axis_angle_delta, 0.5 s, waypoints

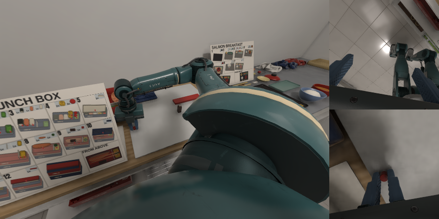R 399 -248 23, 0 1 -100, -66 -75 0, 14. L 273 330 223, 0 0 -100, 0 -100 0, 110. Base. Head -53 42. Camera 80 -67 439, 45 -59 -67, -80 -60 0

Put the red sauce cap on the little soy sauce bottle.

right position: -3.0 -6.9 4.0; rotation: -0.01 0.00 1.00 40.1; gripper: 0.0
base: 0.0 0.0 0.0
